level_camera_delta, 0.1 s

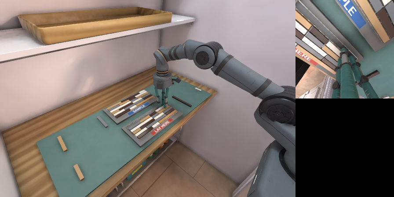R 111 569 684, 9 99 -10, -69 14 71, 24. Camera 612, 2 61 79, 100 -4 0

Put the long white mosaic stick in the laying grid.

R501500499505500505495
